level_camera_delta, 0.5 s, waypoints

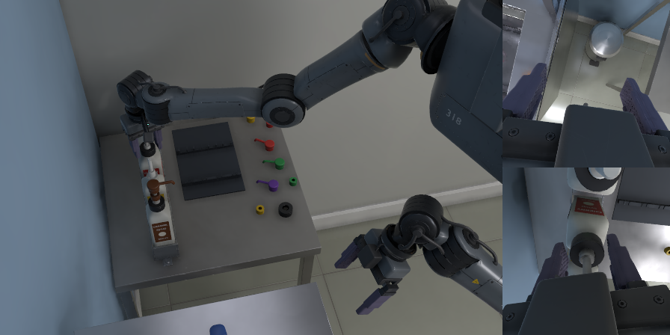R -264 1268 1081, 1 100 0, 87 0 49, 50. L 202 1119 603, -47 87 -16, -31 0 95, 94. Base. Camera 2243, 0 78 62, 100 0 0

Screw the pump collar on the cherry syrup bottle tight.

R500500501499369501500 L500500500 B500500500
